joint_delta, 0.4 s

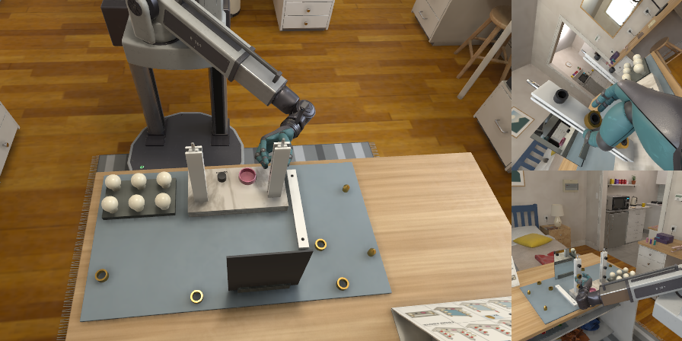R joints -55 71 122 90 90 20, 562 367 166, 100 5 2, 5 -100 0, 44, tips 15 18 122, 24 77 123, 7 78 123, -8 31 78, -18 33 69. Torso joints 638. Base. Camera 1134 248 973, -56 6 -83, 4 100 5

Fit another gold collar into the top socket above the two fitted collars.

R490497493503509503507t500495500i500505500m500504500r500500500l500500502 B500500500
